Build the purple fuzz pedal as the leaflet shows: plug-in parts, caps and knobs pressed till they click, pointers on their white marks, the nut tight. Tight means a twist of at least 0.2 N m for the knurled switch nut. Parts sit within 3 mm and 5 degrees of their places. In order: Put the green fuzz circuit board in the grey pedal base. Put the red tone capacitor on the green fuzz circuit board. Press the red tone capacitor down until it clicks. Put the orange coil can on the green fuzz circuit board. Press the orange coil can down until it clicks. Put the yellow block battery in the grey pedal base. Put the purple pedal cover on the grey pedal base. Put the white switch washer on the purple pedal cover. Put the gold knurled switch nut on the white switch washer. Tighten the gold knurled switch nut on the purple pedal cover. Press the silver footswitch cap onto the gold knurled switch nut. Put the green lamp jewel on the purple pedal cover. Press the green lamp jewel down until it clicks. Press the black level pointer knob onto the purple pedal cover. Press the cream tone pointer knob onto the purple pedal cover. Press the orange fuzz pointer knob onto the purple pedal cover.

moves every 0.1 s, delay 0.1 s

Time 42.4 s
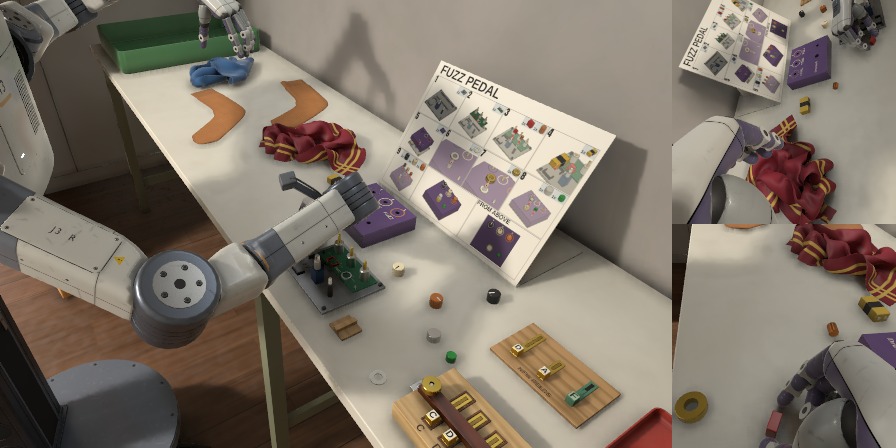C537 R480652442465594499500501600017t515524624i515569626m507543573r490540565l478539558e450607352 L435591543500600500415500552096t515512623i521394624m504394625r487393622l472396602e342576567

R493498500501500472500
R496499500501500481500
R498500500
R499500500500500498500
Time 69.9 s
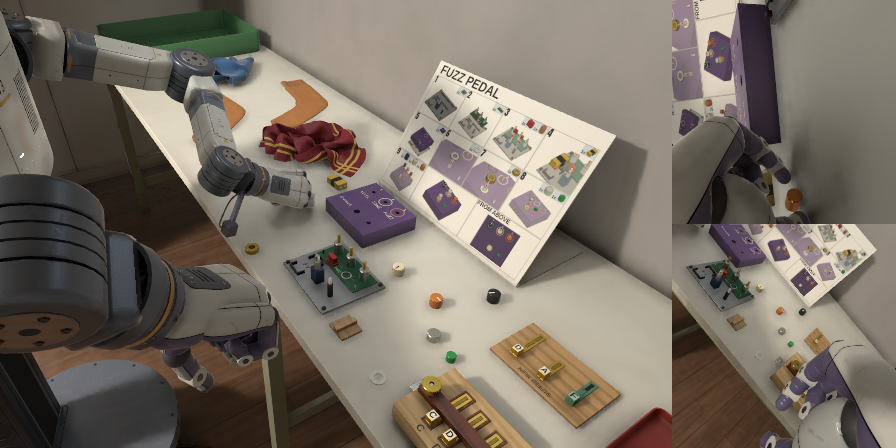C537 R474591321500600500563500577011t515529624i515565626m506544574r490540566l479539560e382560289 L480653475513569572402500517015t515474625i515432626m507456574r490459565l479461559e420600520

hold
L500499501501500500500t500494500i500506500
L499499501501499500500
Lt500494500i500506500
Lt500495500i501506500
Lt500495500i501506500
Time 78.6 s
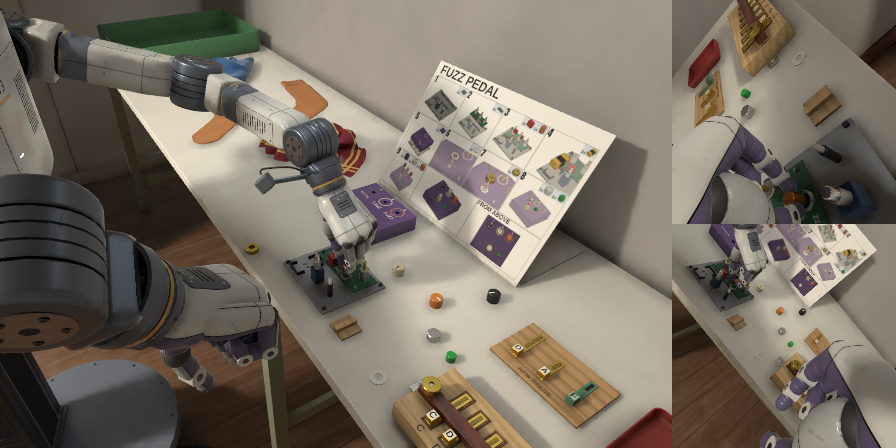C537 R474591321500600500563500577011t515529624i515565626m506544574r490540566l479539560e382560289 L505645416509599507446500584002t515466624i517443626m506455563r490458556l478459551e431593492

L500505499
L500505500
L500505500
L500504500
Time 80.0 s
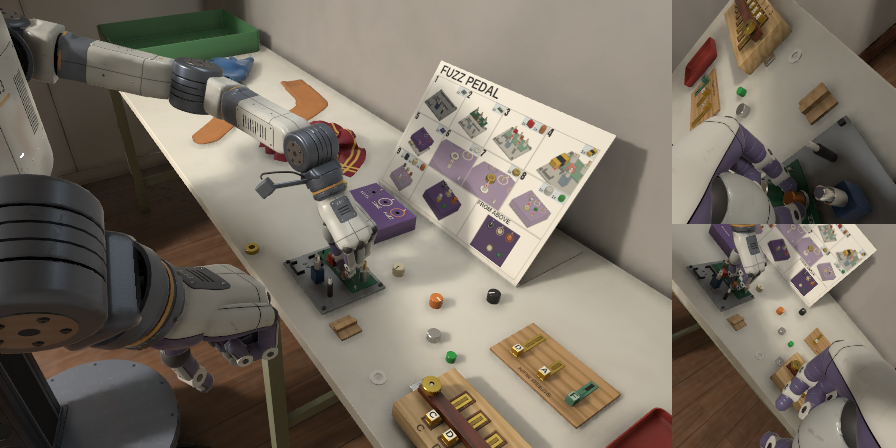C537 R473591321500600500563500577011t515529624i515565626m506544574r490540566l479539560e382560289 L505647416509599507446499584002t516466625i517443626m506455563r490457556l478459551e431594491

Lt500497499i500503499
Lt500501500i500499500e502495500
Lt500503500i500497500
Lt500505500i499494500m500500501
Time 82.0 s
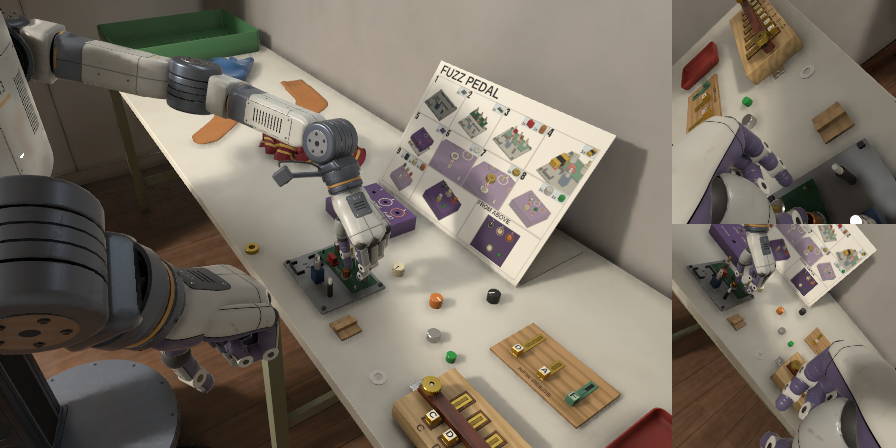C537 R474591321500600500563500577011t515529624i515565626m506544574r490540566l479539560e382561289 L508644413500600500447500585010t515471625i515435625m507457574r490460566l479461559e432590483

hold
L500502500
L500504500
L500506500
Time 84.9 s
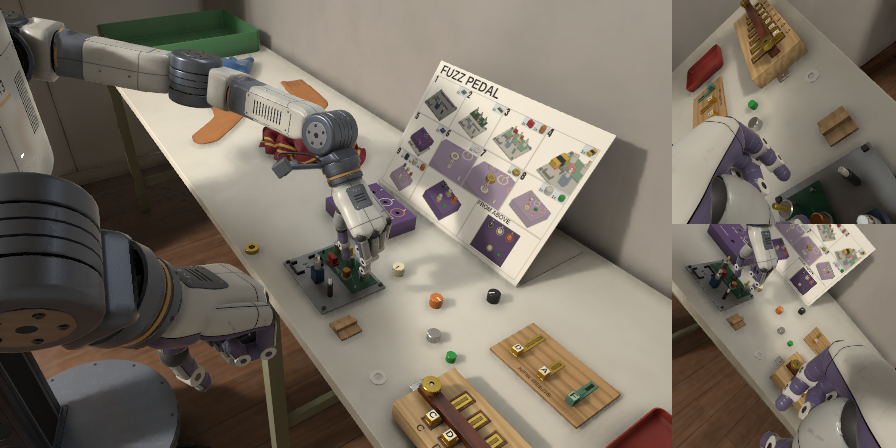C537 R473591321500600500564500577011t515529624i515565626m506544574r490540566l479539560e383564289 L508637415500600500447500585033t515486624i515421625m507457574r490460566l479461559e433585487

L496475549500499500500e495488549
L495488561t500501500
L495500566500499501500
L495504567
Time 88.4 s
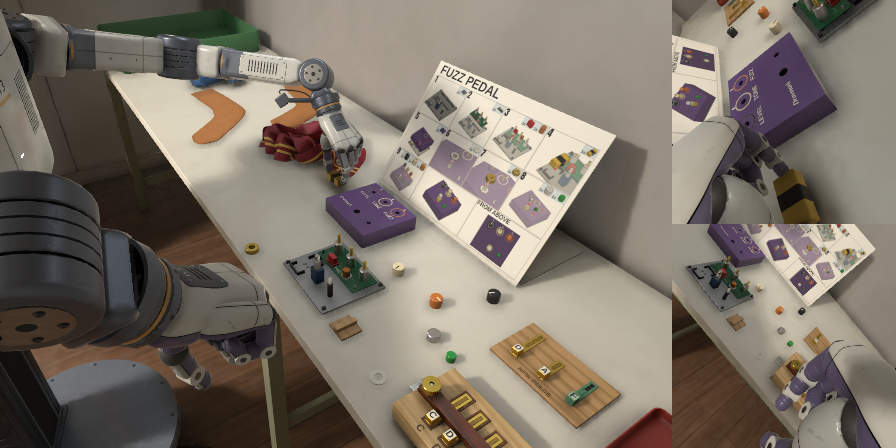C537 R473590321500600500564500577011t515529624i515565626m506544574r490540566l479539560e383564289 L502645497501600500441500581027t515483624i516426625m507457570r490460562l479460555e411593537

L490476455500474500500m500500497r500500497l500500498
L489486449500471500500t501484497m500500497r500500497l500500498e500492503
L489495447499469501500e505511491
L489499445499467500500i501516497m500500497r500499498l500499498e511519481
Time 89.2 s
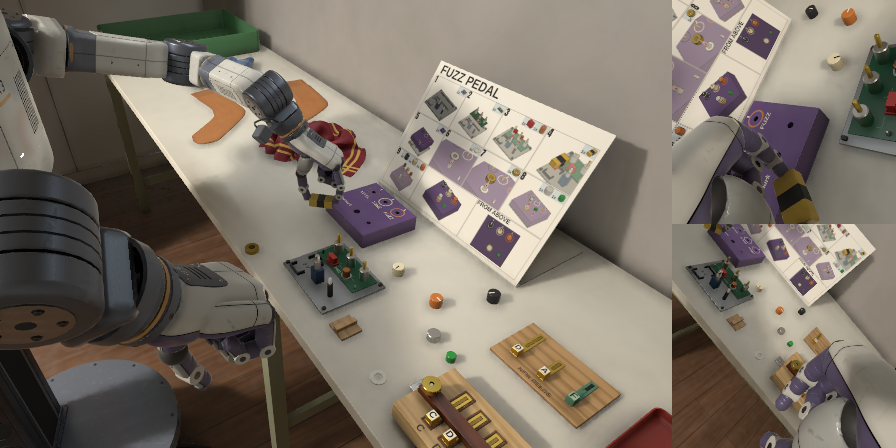C537 R473590321500600500564500577011t515529624i515565626m506544574r490540566l479539560e383564289 L493638454500600500400500507027t515483624i515426625m507456564r490459557l479459551e419596524

L489501439500463500500e530502432
L489505442501465500500r500498499e524503427
L489510447501468500500e518500429
L492518463501478500500e510499449
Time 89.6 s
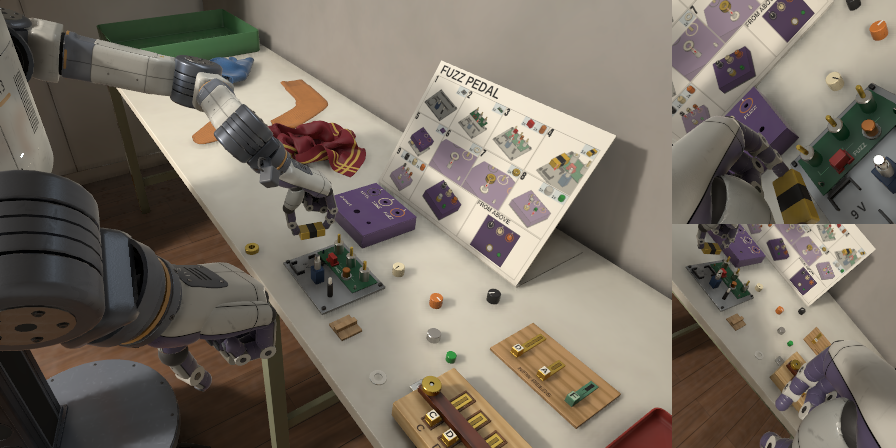C537 R473590321500600500564500577011t515529624i515565626m506544574r490540566l479539560e383564289 L488640431500600500409500460028t515483624i515426625m507455563r490457556l478458551e429597497

L496521481500488500500e503502473
L499516494e500504489
L500507499
L500501500500500500500
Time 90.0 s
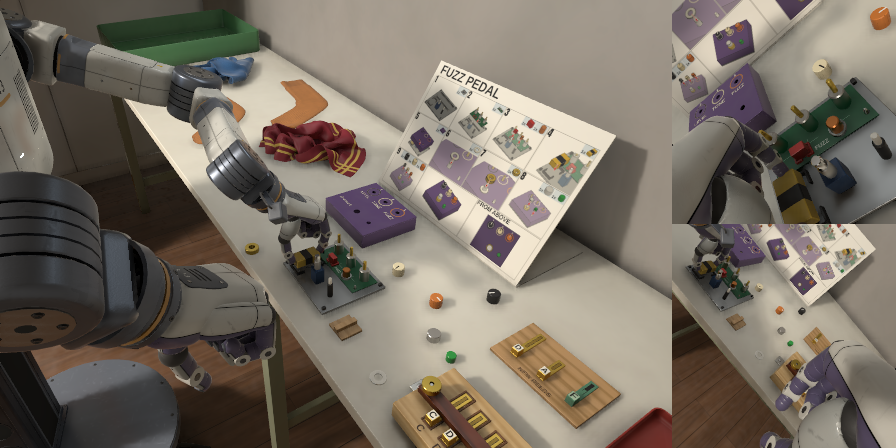C537 R473590321500600500564500577011t515529624i515565626m506544574r490540566l479539560e383564289 L487646426501600500413500450028t515483624i515426625m507455563r490457556l478458551e430597489

hold
hold
L500500501501500501500
L501501501502500501500
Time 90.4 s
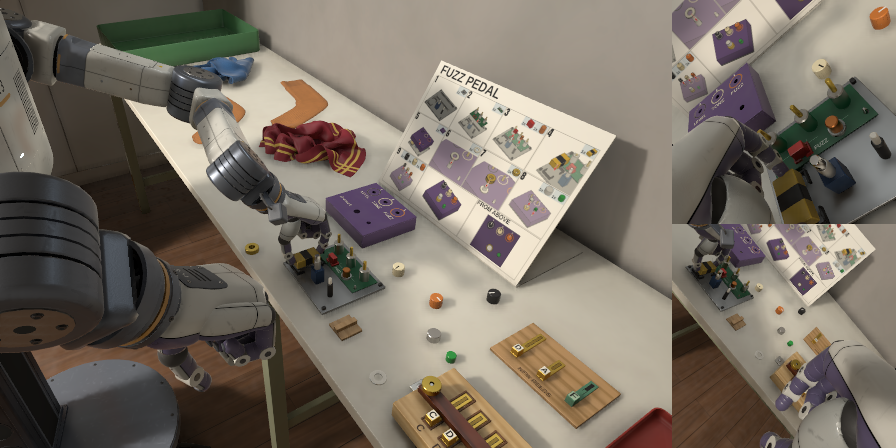C537 R473590321500600500564500577011t515529624i515565626m506544574r490540566l479539560e383564289 L487646426500600500413500450028t515483624i515426625m507455563r490457556l478458551e430598489

L502502500502500501500
L501503499
L500503500
L500504501
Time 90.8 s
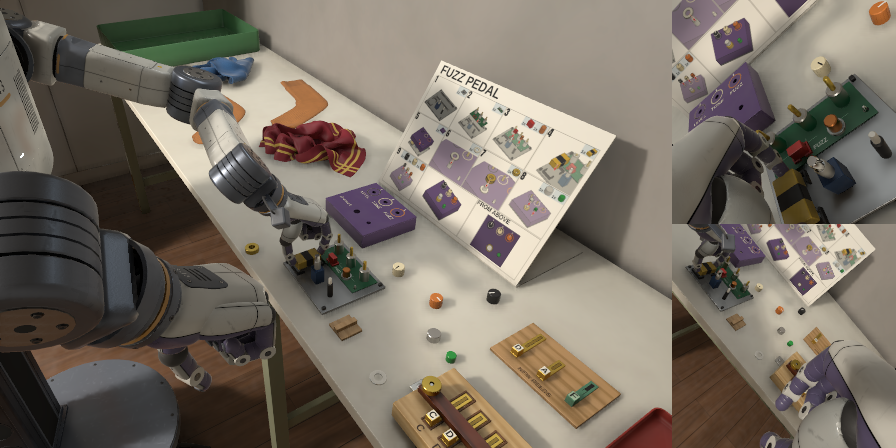C537 R473591321500600500564500577011t515529624i515565626m506544574r490540566l479539560e383564289 L487647426499600502413500450028t515483624i515426625m507455563r490457556l478458551e430597488

L500504501
L500505500
L500504500
L500504500
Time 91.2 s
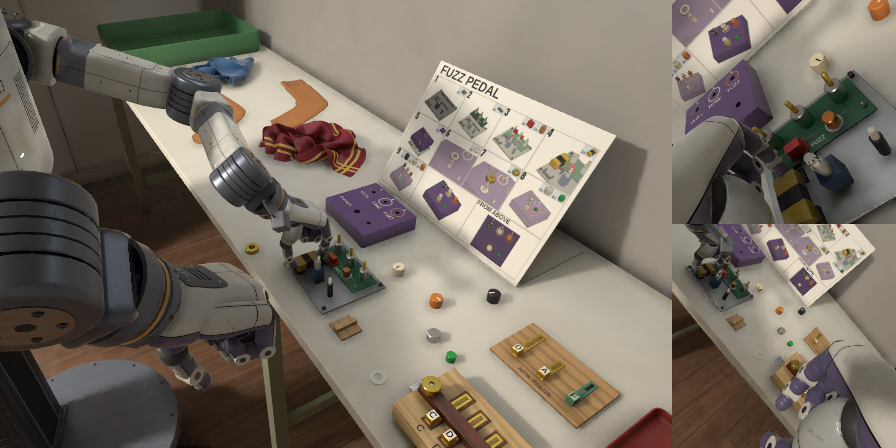C537 R473590321500600500564500577011t515529624i515565626m506544574r490540566l479539560e383564289 L487649426499600502413500450028t515483624i515426625m507455563r490457556l478458551e430599488

L500503500
hold
L500500500
hold
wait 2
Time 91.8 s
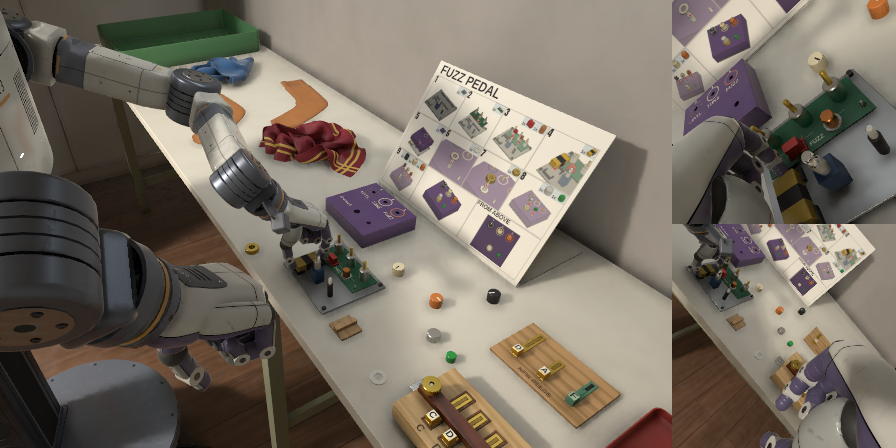C537 R473590321500600500564500577011t515529624i515565626m506544574r490540566l479539560e383564289 L487649426499600502413500450028t515483624i515426625m507455563r490457556l478458551e430599488

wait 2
R501500501
R503502504499500501500
R508504510498501502500
R514508519497501503500
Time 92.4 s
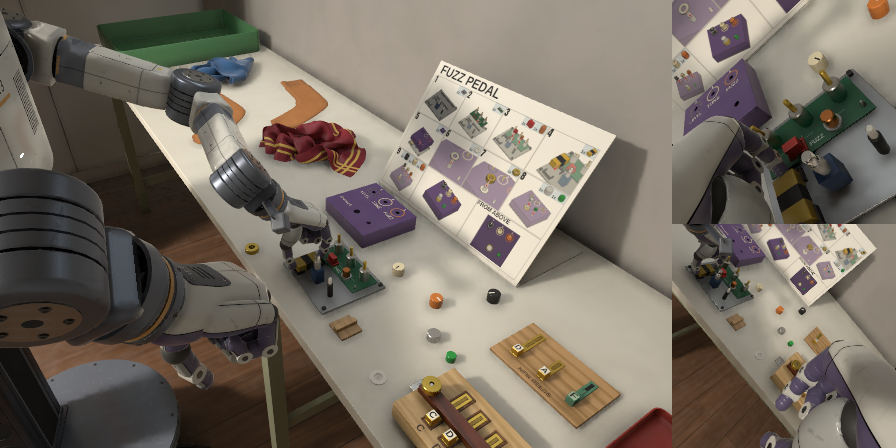C537 R474591323499600499564502576011t515529624i515565626m506544574r490540566l479539560e385565289 L487649426499600502413500450028t515483624i515426625m507455563r490457556l478458551e430599488

R521510527496502503500
R526513536495503503500 Lt500484498
R529514544495504503500
R530515551495505502500
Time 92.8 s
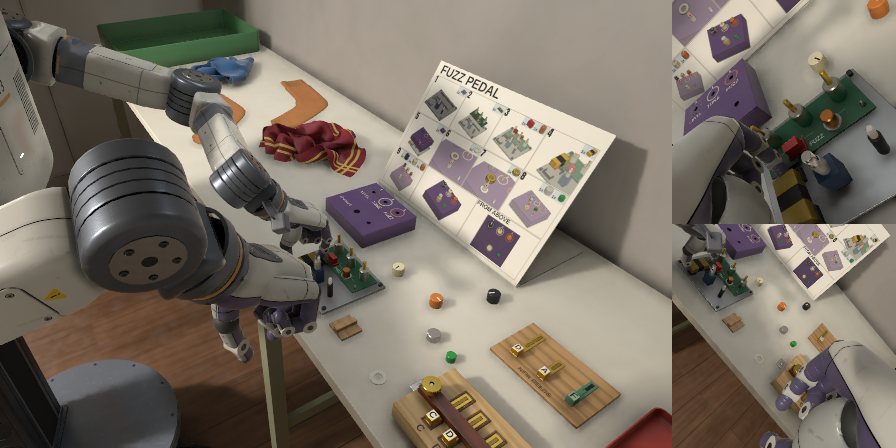C537 R484596336494600493567509574011t515529624i515565626m506544574r490540566l479539560e400569292 L487649426499600502413500450028t515483624i515426625m507455563r490457556l478458551e430599488

R530514556496506500500e549521520
R528513560498507498500e548523523
R525511562500508497500e546526527
R522508561502508496500e542525529
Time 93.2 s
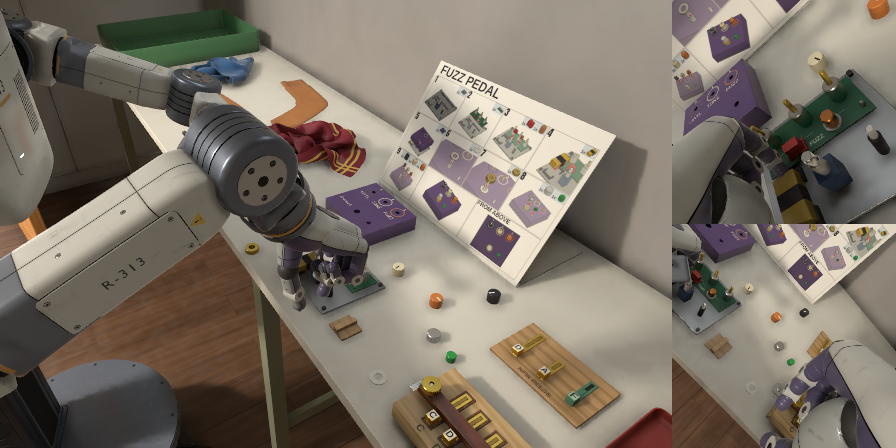C537 R495601359494599490574511566011t515529624i515565626m506544574r490540566l479539560e420578301 L487649426499600502413500450028t515483625i515426625m507455563r490457556l478458551e430599488

R518506557504508496500e535526529
R514504551505508496500e529522527
R511502543505508496500e522521524
R507500532505506497500e516515519
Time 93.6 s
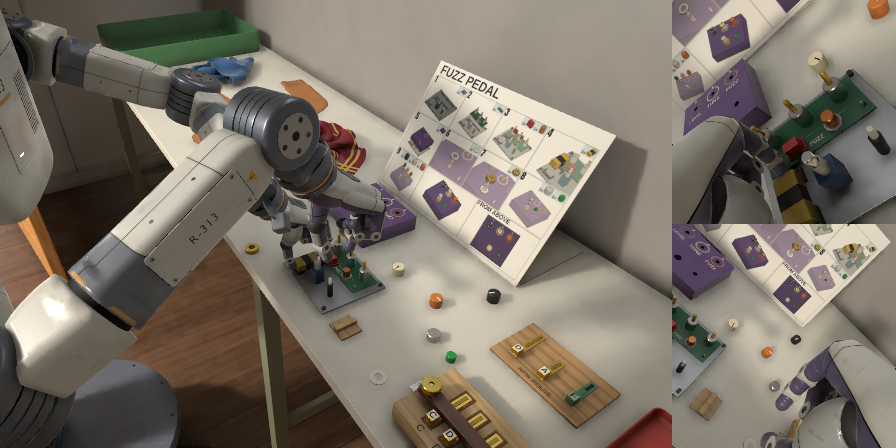C537 R502603381499600496581503558011t515529624i515565626m506544574r490540566l479539560e433587312 L487649426499600502413500450028t514483625i515426625m507455563r490457556l478458551e430599488

R504500522504504498500e510510513
R502500511
hold
hold
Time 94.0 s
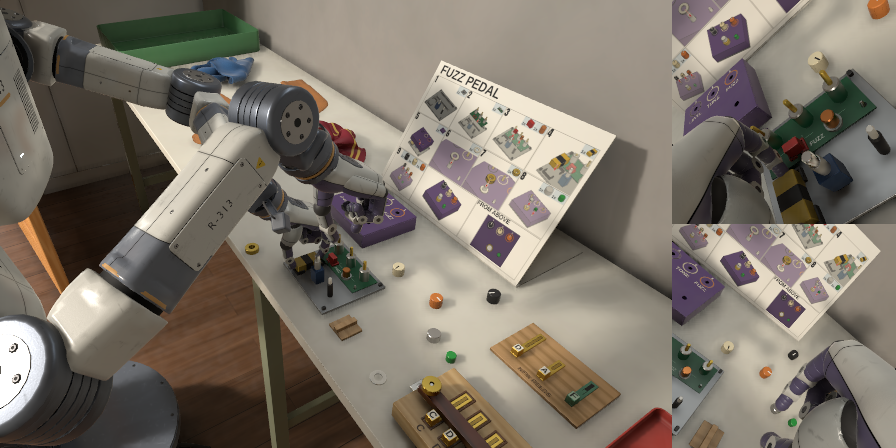C537 R503603387500600500583500555011t515529624i515565626m506544574r490540566l479539560e435590316 L487649426499600502413500450028t514483625i515426625m507455563r490457556l478458551e430599488

hold
Lt500492499i501508499
L500500500t501500500i500501500
Lt500502500i500498500
Lt500504500i500496500
Lt500505500i500493500m500501503r500501502l500501501
Li500493500m500501506r500503503l501503503
Lt500501500i500493500m500500506r500502506l501502505
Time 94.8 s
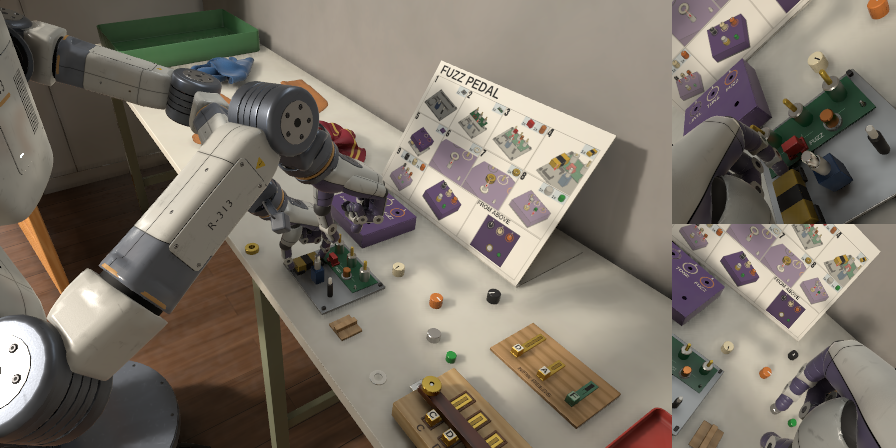C537 R503603387500600500583500555011t515529624i515565626m506544574r490540566l479539560e435590315 L487649426499600502413500450035t515488625i515421625m507456565r490458557l478459551e430599488

Li500498500m500500506r500501504
Li500501500m500500505l500500502
L500499500m500500504r500500502l500500502
L500494500i500502500
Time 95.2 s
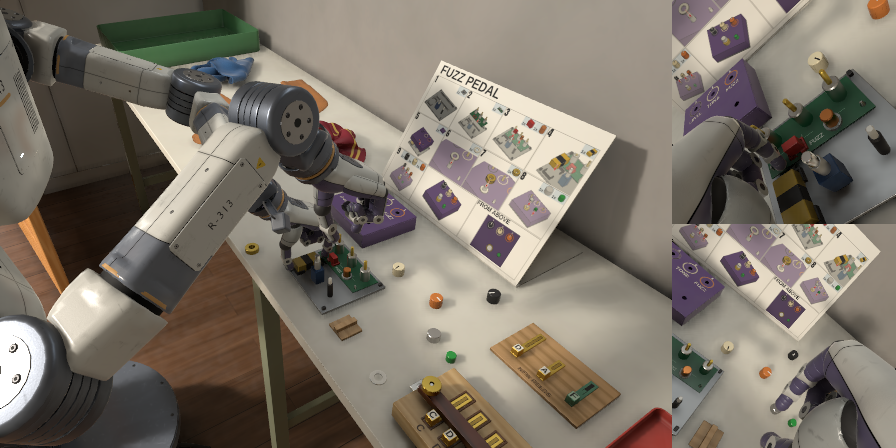C537 R503603387500600500583500555011t515529624i515565626m506544574r490540566l479539560e435590315 L487649426499600502413500450037t515489625i515417625m507457572r490460561l479461556e430599488

L500485500i500501500r500500502l500500502
L500476500500506500500m500500501r500500502l500500502e506478509
L500469500500515500500r500500502e506471520
L500469500499525500500r500500502l500500502e503474529
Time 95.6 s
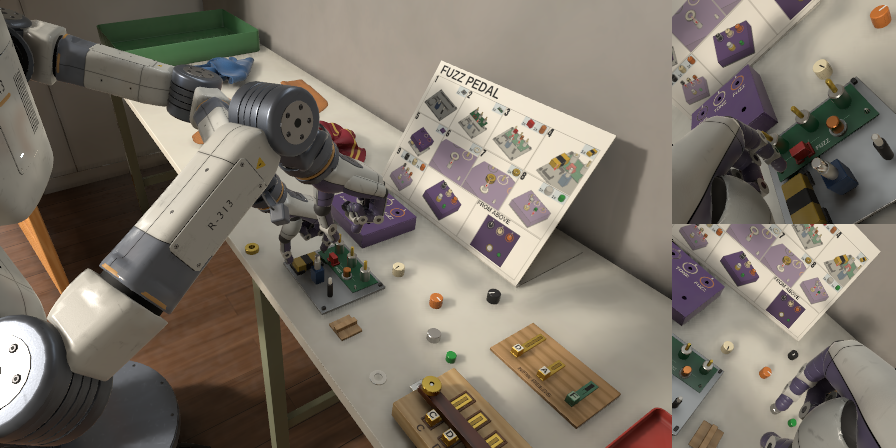C537 R503603386500600500583500555011t515529624i515565626m506544574r490540566l479539560e435590315 L487642426500600502411501455036t515489625i515418625m507456574r490460564l478461558e432591491

L499474500499533500500e499482533
L500480501499534500500
L500485501499530500500l501500500
L500490500499521500500
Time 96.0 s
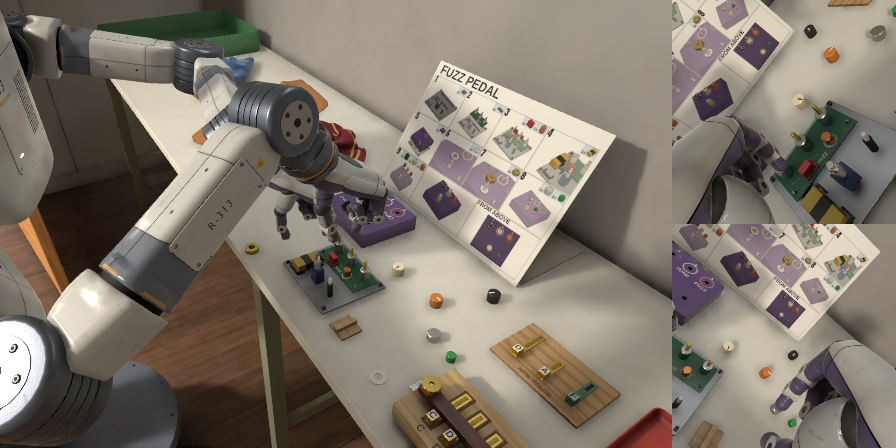C537 R503603387500600500583500555011t515529624i515565626m506544574r490540566l479539560e435590315 L487632426500600501400500496036t514489625i515418625m507456574r490460566l478461560e431586503

L500496499499511500500
hold
L500500500
hold
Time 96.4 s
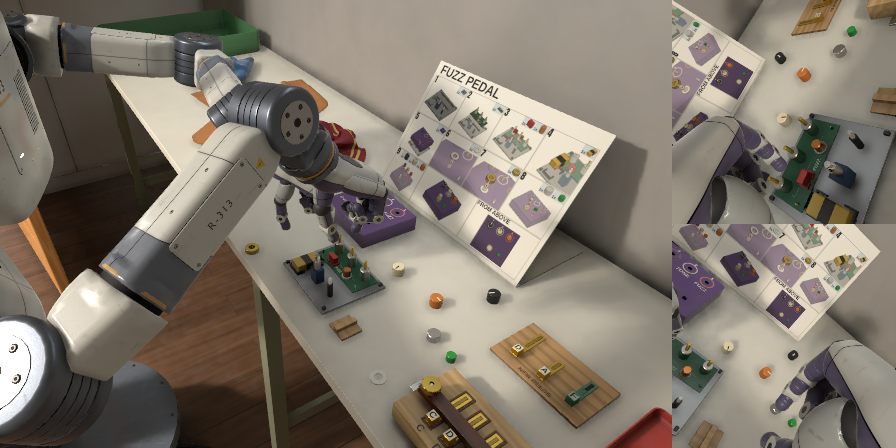C537 R503603387500600500583500555011t515529624i515565626m506544574r490540566l479539560e435590315 L487630426501600500401501511036t514489625i515418625m507456574r490460566l479461560e430586506

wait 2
B500500495
B500500481
B500500465
B500500457
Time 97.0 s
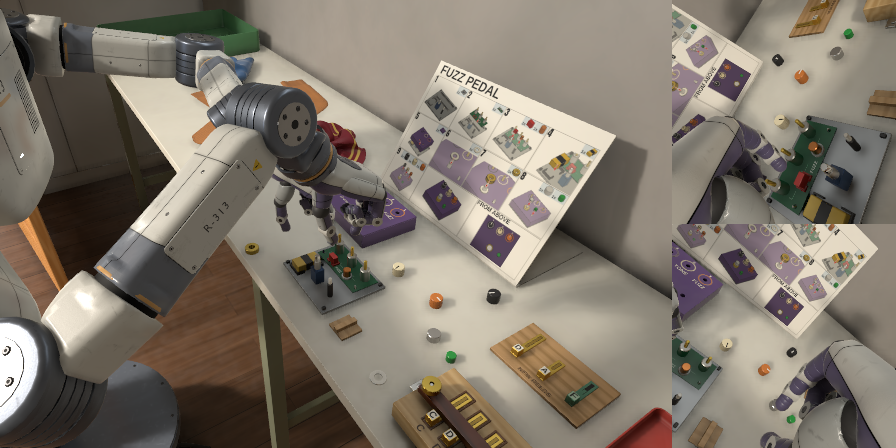C537 R502603384500600500584500554011t515529624i515565626m506544574r490540566l479539560e433590314 L487630423501600500401501513036t514489625i515418625m507456574r490460566l479461560e432586504

B500500463
B500500479
hold
hold
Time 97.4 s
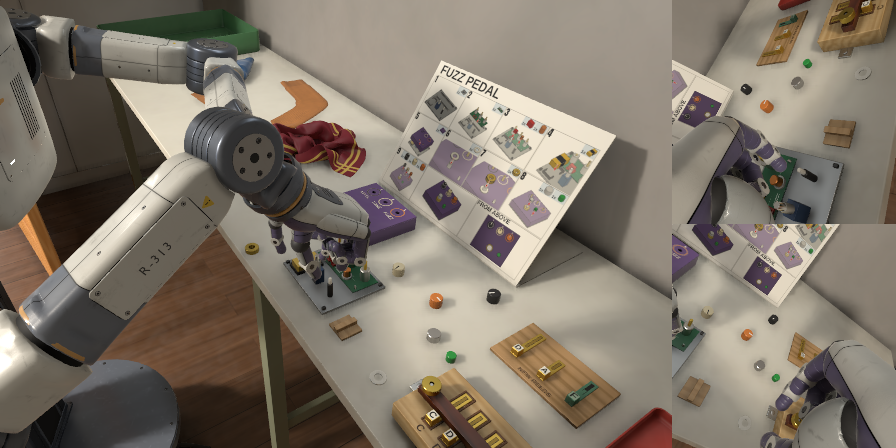C537 R497603367500600500590500545011t515529624i515565626m506544574r490540566l479539560e421590305 L486630408501600501403500523036t514489625i515418625m507456574r490460566l479461560e439586495

hold
hold
hold
hold
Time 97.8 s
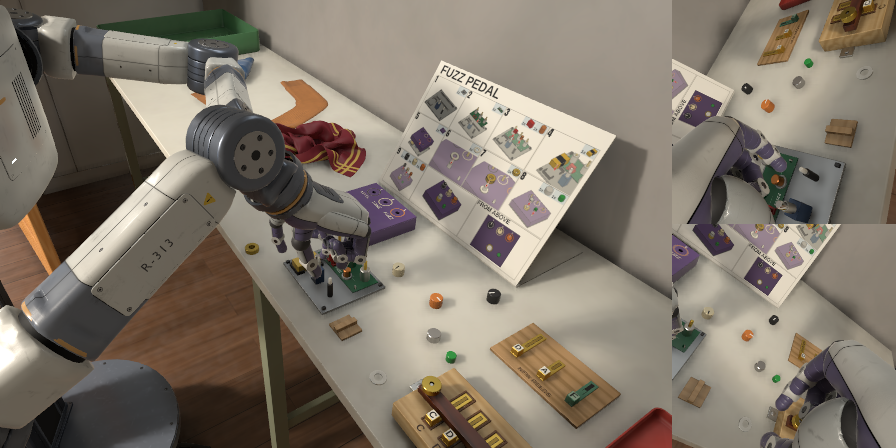C537 R497603368500600500589500545011t515529624i515565626m506544574r490540566l479539560e422590306 L487630409501600500403501522036t514489625i515418625m507456574r490460566l479461560e439586495

hold
hold
hold
R505505511502500501500t500497500i500503500 L503498512498497500500
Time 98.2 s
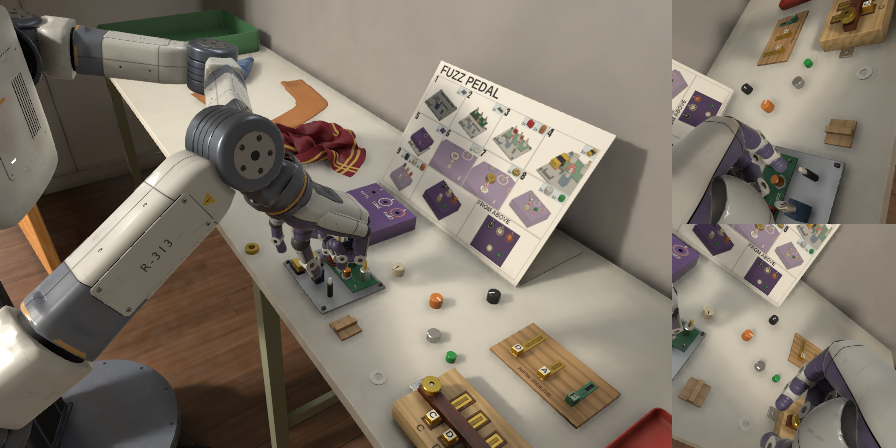C537 R497603368500600500589500545011t515529624i515565626m506544574r490540566l479539560e422590306 L487630409501600500403501522036t514489625i515418625m507456574r490460566l479461560e439586495

R511512525504499502500t500485500i500515500 L507495527496493501500
R518519540505499503500t500484500i500516500 L512492544493489501500
R522523549507499504500 L515491554491486501500
R524525554508499504500 L517489560490484501500e484500546
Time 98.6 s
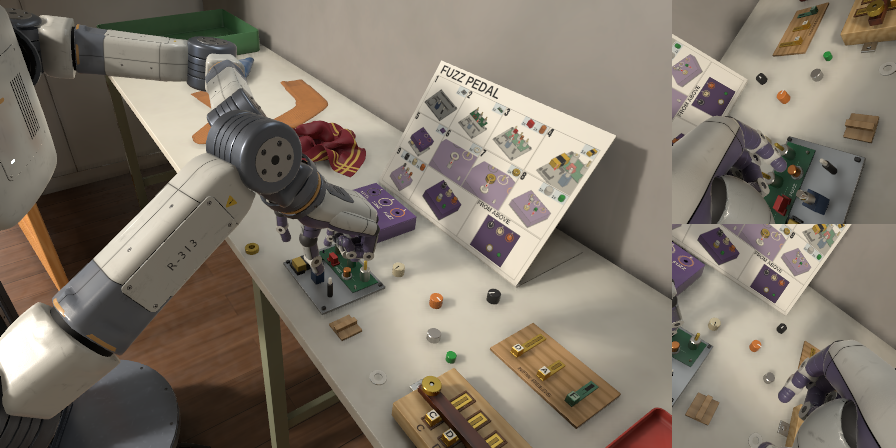C537 R502608379497600505589500546031t515515624i515579626m506544574r490540566l479539560e430595315 L490628421500600493401501511036t514489625i515418625m507456574r490460566l479461560e436587508

R525526556508499504500 L516489562490484501500e481498546
R525527556508499504500 L516488563490483500500e478499545
R525527557509499504500 L516489564490483499500e476503541
R526528558509499504500 L516489564490483498500e475501538
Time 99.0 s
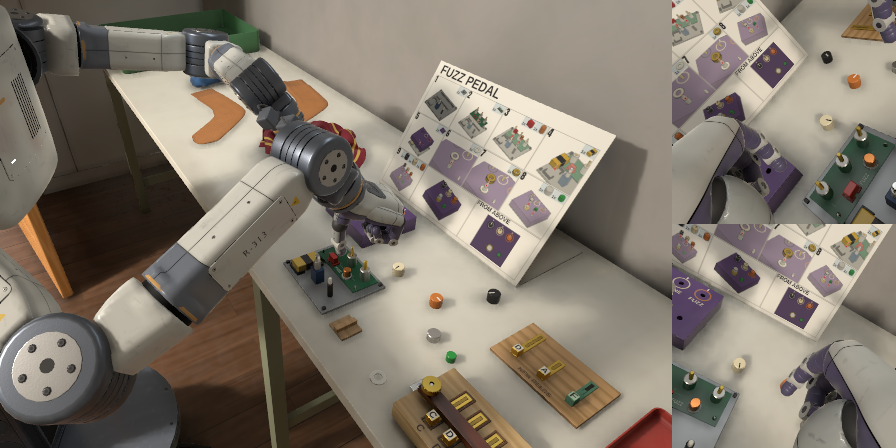C537 R512619402490598517588501547035t515512624i515581626m506544574r490540566l479539560e440601332 L497623445503598479401500488036t514489625i515418625m507456574r490460566l479461560e427587526

R526528557509499504500 L516489564490483498500e474501535
R526527557508499504500 L516491564490483497500e473500533
R525527556508499503500 L515497562491484497500
R525530555508499503500 L513513555492486497500
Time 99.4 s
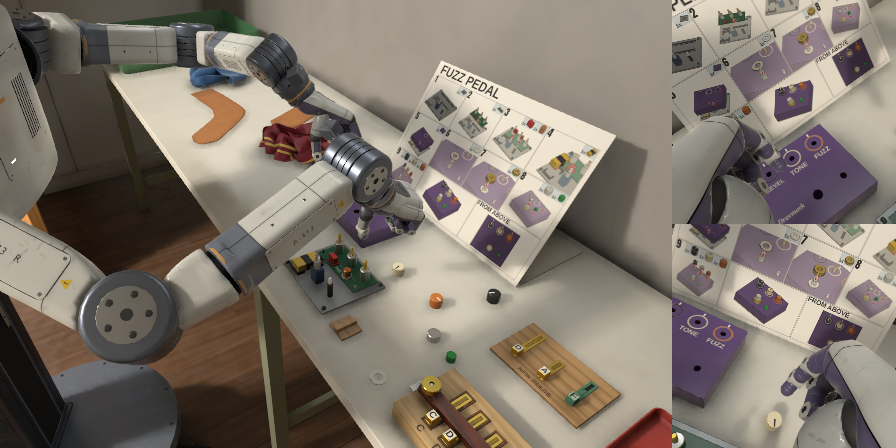C537 R521628423484595527587501549035t515512624i515581626m506544574r490540566l479539560e445603348 L503620467511594469405500468036t514489625i515418625m507456574r490460566l479461560e419587537

R523534550508500503500 L510532544493488497500
R516535534505500502500 L506549524496493498500
R509536518503500501500 L503556509e492522499
R504530505 L500552499e496519496
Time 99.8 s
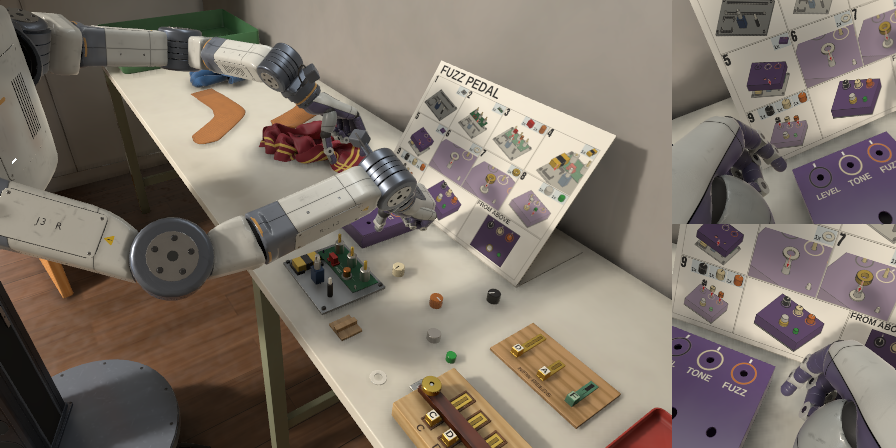C537 R529643444478591535586501551035t515512624i515581626m506544574r490540566l479539560e448603374 L507633486520590462412499453036t514489625i515418625m507456574r490460566l479461560e410596543

R501522500 L500541499
R500511500 L499530499
R501504500 L499521500
R501500500 L500511500
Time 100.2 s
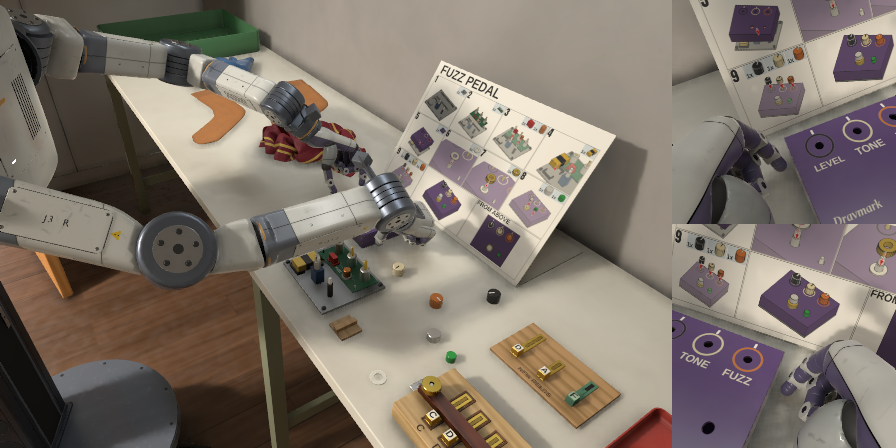C537 R530651445478591537586500550035t515512624i515581626m506544574r490540566l479539560e447605376 L507649485520591462412500453036t514489625i515418625m507456574r490460566l479461560e409601542

hold
hold
hold
L500500500
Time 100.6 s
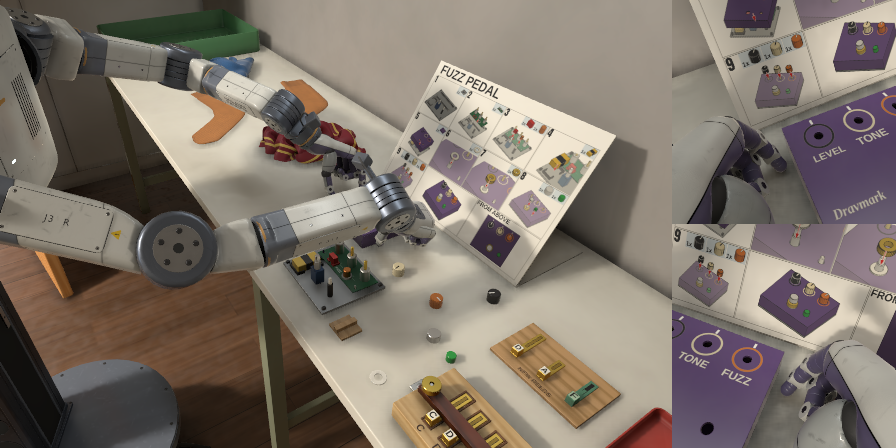C537 R530651445479591537587500550035t515512624i515581626m506544574r490540566l479539560e447605376 L507651485520591463412500453036t514489625i515418625m507456574r490460566l479461560e409602541

R499500502 L501500498
R496500506 L502500495
R494500510 L504500491500499500500
R494500511 L505500489
R495500508 L505500491
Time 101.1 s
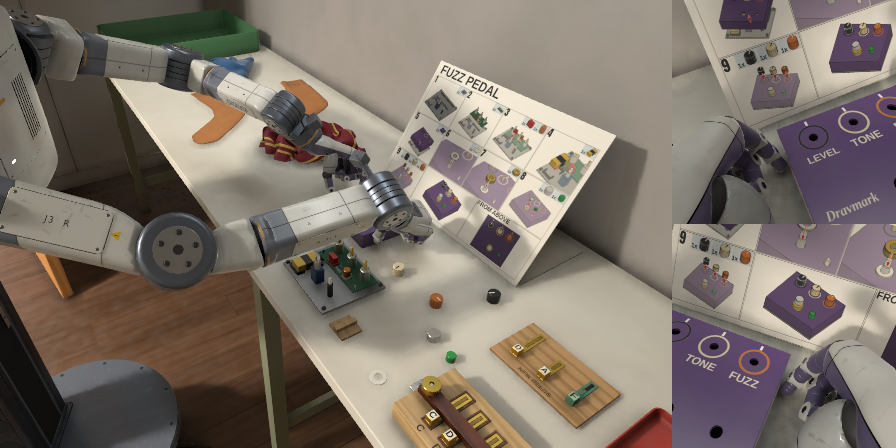C537 R529651447479591536587500550035t515512624i515581626m506544574r490540566l479539560e447606376 L508651483520591463412500452036t514489625i514418625m507456574r490460566l479461560e411602539

R496501507 Lt502500500
R497496506i502500500 L502495494
R497487506i503500500 L502486494t505499500i503499500
R497473506t503499500 L502473494t506500500
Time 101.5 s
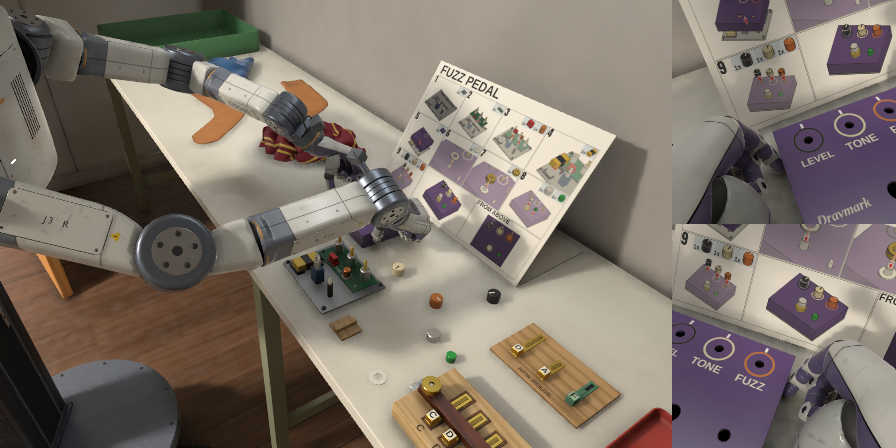C537 R529650447479591536587500549035t512513624i513582625m506544574r490540566l479539560e447606375 L509650483520591464413500451036t512488624i513418625m507456574r490460566l479461560e411602539

R496462506t505499501 L501462494i504500500e506482503
R493460500t505498501i504499501 L498459488t507500500i504501501
R489466489e502495475 L493464477
R485476478t506498501i505499501 L489475465t508500500i504501501
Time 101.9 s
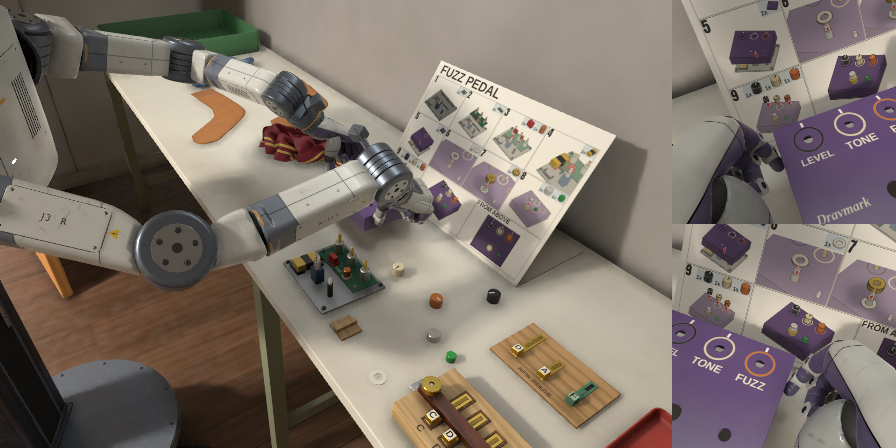C537 R528636446480591536587500549035t513513624i513582625m506544574r490540566l479539560e449602369 L508637481521591464413500451036t512488624i514417625m507456574r490460566l479461560e413596540

R482486470i505499500 L486486457t508500501
R479495467t506498500i505499500 L484494454t509500501i505501501
R478499467t507498500 L484498453
R478500467 L483499453499501500500t509500500e516504479
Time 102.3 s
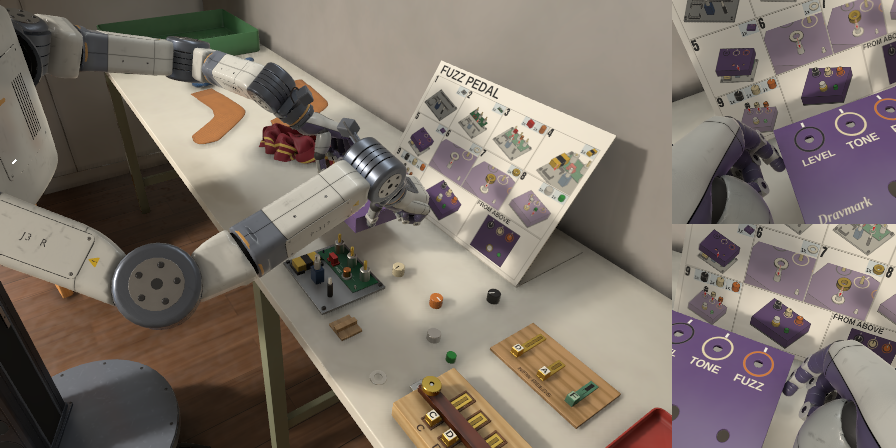C537 R522632431480591536587500548036t513512625i514582625m506544574r490540566l479539560e445606353 L502632467521591464413500451036t513488624i515418626m507456574r490460566l479461560e417597535

R478500467502497501500t507498500i505498501 L483499452t509500500i504501500e516504478
R478500466 L484499452t510500500e516505476
R478501467501497501500t507498500 L483500452e516507473
R479505469t508498500 L484503454t510499500e514508473
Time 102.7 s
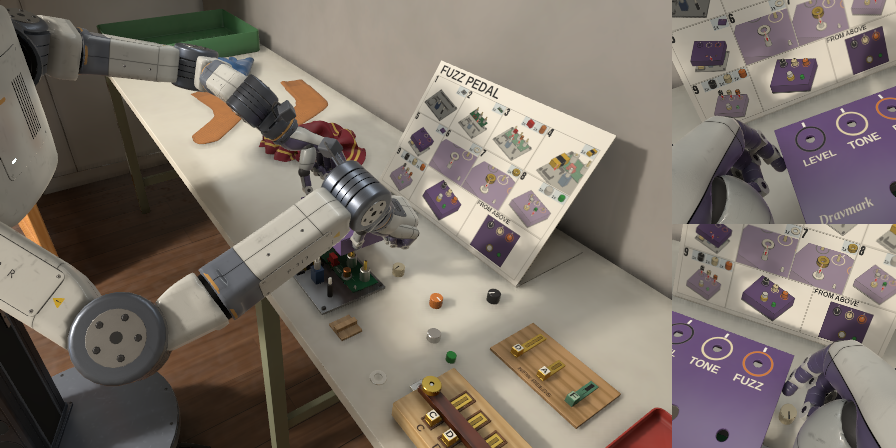C537 R515632415480591536587500549036t514512624i514582625m506544574r490540566l479539560e438609338 L496632451520591465413500450037t513489624i515418625m507456574r490460566l479461560e423599527

R480512472 L485510456e512511473
R483519480i505499501 L490517465
R488523493 L495521478t511499500
R493519504t508499500 L500517490
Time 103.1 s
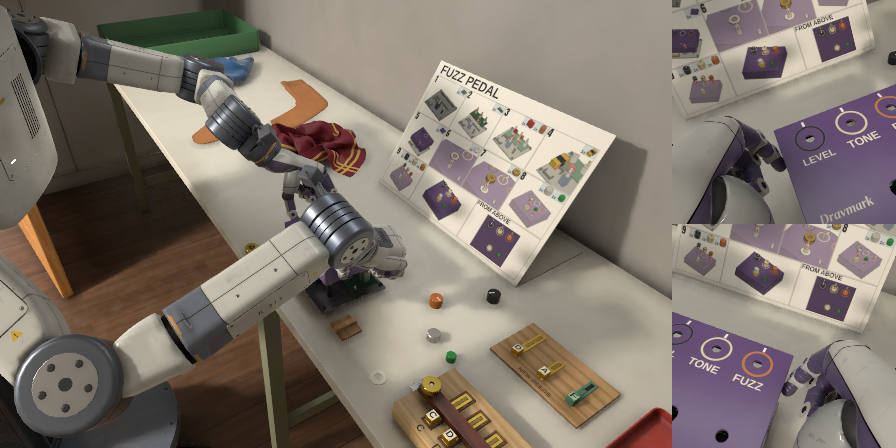C537 R510637402480591536587500549036t514512624i515582626m506544574r490540566l479539560e431612329 L490638438520591465413500450037t514489624i515418625m507456574r490460566l479461560e426604519

R495511509t509498500 L501509494
Lt511498500
Ri505498500
hold
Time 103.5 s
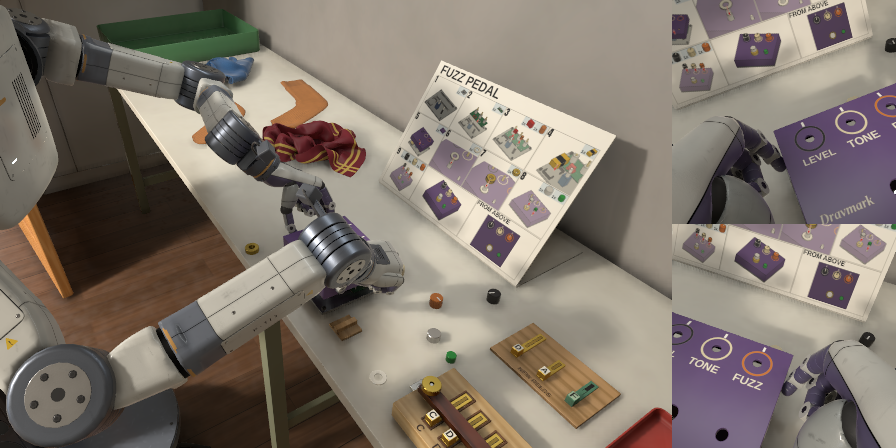C537 R510641402480591535587500549036t514512624i515582626m506544574r490540566l479539560e431613329 L490642438520591465413500450037t514489624i515418625m507456574r490460566l479461560e425605519

Lt511498501
Rt509499501
R494502509502497501500 L501497493499500499500
R493504509503497502500i505499500 L499497493500500500500t512497500
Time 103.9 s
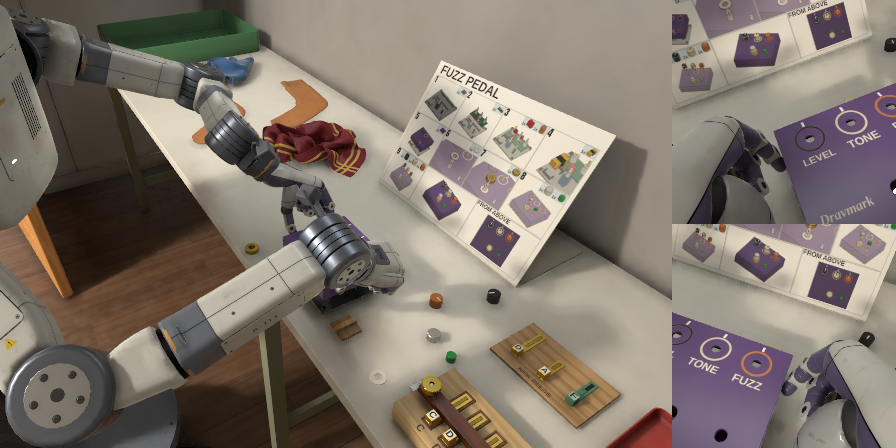C537 R510641402480591536587500550036t515511625i515582625m506544574r490540566l479539560e431614329 L489642438520592465413500450036t514489625i515419625m507456574r490460566l479461560e425605519

R493506509504497503500t509499500 L499499493t511499500
R494507509503498502500 L501502494t504497500i501504500
R495508510 L502505494499501499500t502493499i501509499m500500497r500500498l500500498
R495508509 L502506494t502492499r500500497
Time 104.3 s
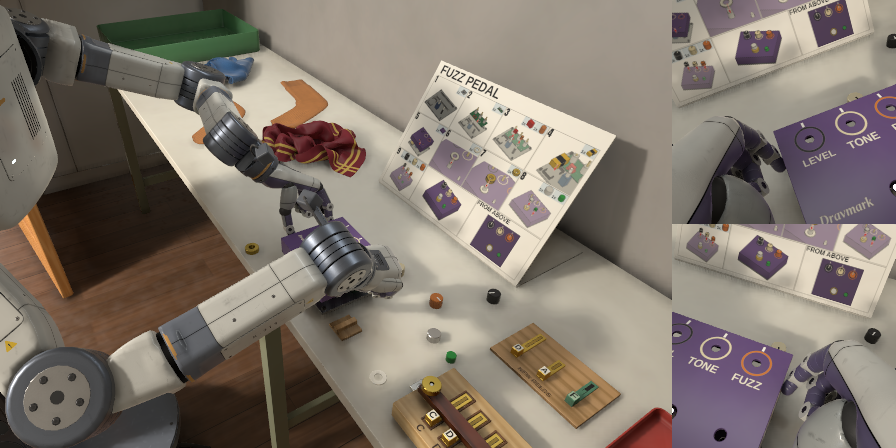C537 R509643402478590537586500550037t515511625i516582625m506544574r490540566l479539560e430615329 L489643438519592466414500450036t511489624i513419625m507456574r490460565l479461559e425606518

R495508508i504499501 L501506493t504493500i503507500m500500497l501500497
R495507508t508501500 L501505493t504497500i502504500m500500497r500500497
R496505508 L501504493t504499500i502502500m500500497r500500497l500500498
R496505509i503500501 Lt504500500m500500497r500499498
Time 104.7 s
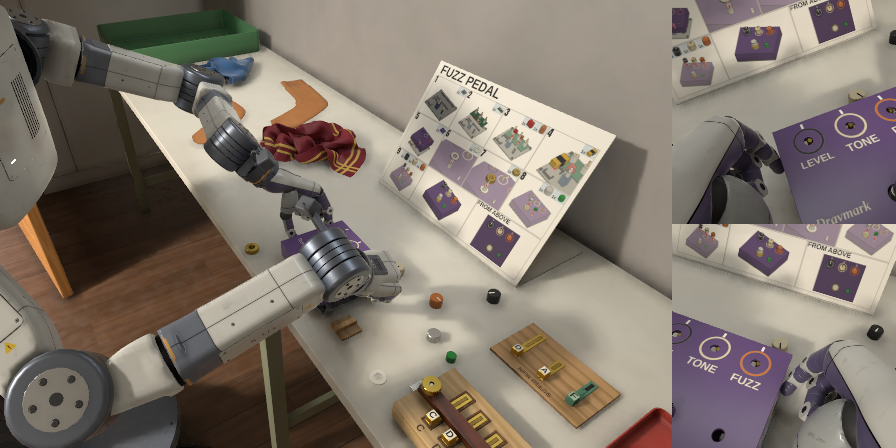C537 R509645402479590538587500550037t516510624i516581625m506544574r490540566l479539560e430616329 L489645438520592467414501449031t510484624i513419625m507456569r490460561l479461556e425607518

Lt505502501i502501501m500500499l500499499
Rt507502500 Lm500500501r500499501l500499500
Rt506502500 Li502501501m500500502r500500502l500500501
R495503509t506503500i503501500 L501500494t505503500i502500500m500500503l500500502
R496500509 L501497494r500501502
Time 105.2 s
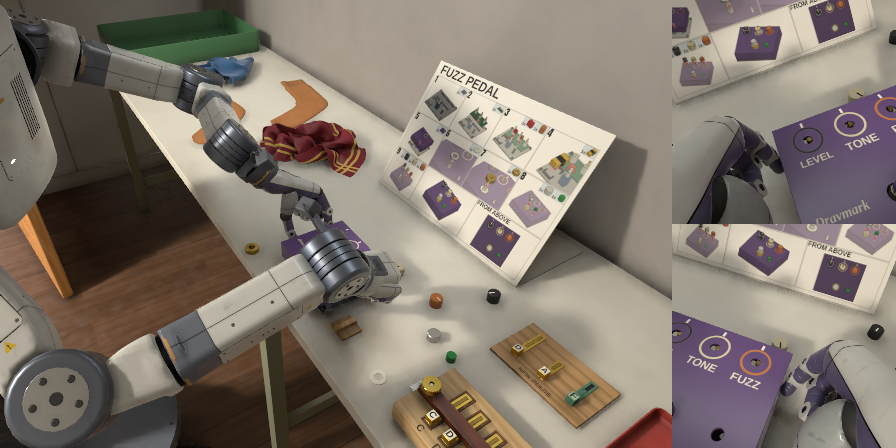C537 R509645402478590538586500550037t516511624i516581626m506544574r490540566l479539560e430616330 L489645438520592467414501449031t510484624i513419625m507456570r491459562l479460556e425607518

R496498509t506503500i503501500 L502495494m500500502
R498497508501497501500 L502495493498501500500r499500502l500501501e503496498
R498498508500496502500t506502500i503500500 L501497492497500500500m500500501
R498502508t505502500 L501502493r500500501
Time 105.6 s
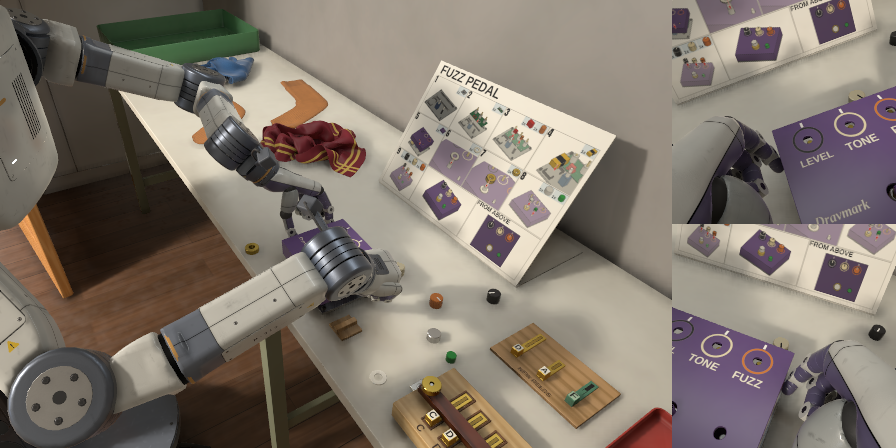C537 R509645402477590536586501552036t516512624i515583625m506544574r490540566l479539560e431615330 L489644438520592466415499448032t510485624i513418625m507456572r490460564l478461558e425606518

R497507508 L501506493m500500501
R496509508 L501507494l501500501
R496509507i503498501 L500507493
R496508507 L501507494
